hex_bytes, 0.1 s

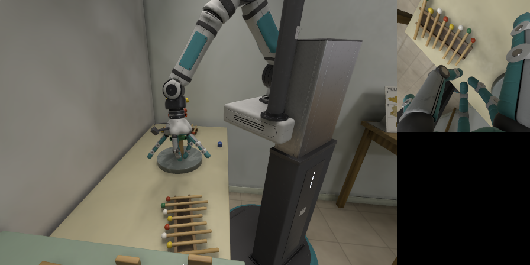R -68 386 637, 9 97 -23, 22 21 95, 18, tips 0 -17 147, 113 -37 129, 10 14 147, -10 14 147, -113 -37 129. Base. Camera 576, 0 41 91, 100 0 0

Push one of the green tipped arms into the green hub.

8037789297647E174BE31800800800800800800800800800800800800800800800800800800
